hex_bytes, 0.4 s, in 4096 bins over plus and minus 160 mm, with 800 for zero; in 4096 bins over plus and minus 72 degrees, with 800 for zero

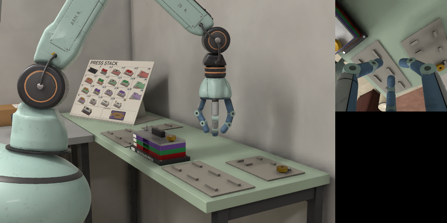R 131 263 1186, 0 100 0, 81 0 -59, 38, tips 0 -27 147, 23 13 147, -23 13 146. Base. Camera 374, 0 17 98, 100 2 0

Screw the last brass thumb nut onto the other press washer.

83A9298008037FF558BBE800800800800800800800800800800800800
